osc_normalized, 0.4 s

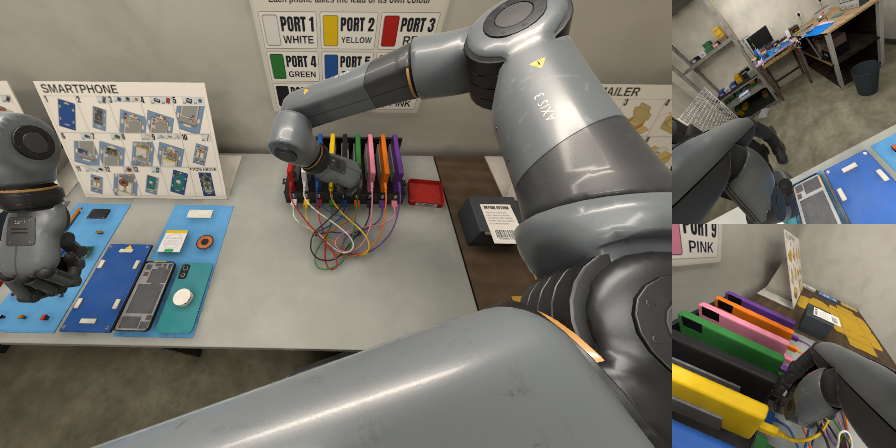R 533 -173 92, 23 -8 -97, -40 -92 -2, 0, tips 16 41 123, 24 58 125, 6 53 124, -14 42 56. L 406 360 176, 2 9 -100, 98 -22 0, 8, tips 18 -29 108, 25 -63 109, 6 -44 75, -13 -40 66. Base. Head -17 56. Camera 117 -20 579, 53 -17 -83, -30 -95 0

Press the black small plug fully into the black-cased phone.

[0.036, -0.010, -0.001, 0.000, 0.000, 0.000, 1.00, 0.002, 0.007, -0.007, 0.000, -0.008, -0.008, 0.000, -0.006, -0.006, 0.000, 0.000, 0.000, 0.000, 0.000, 0.000, 0.000, 0.000, 0.000, 0.83, 0.000, 0.000, 0.000, 0.000, 0.000, 0.000, 0.000, 0.000, 0.000, 0.000, 0.000, 0.000, 0.000, 0.000, 0.000, 0.000, 0.000]
